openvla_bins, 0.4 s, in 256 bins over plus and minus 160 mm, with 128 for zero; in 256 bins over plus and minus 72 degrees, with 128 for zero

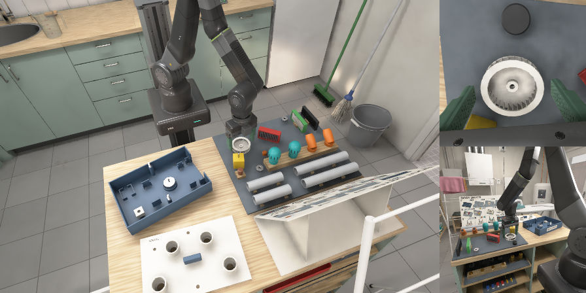R 84 -17 1034, 5 67 74, 87 -39 29, 90. Base. Camera 800, -5 -67 -74

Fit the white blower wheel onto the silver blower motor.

128 133 134 128 128 128 209 128 128 128
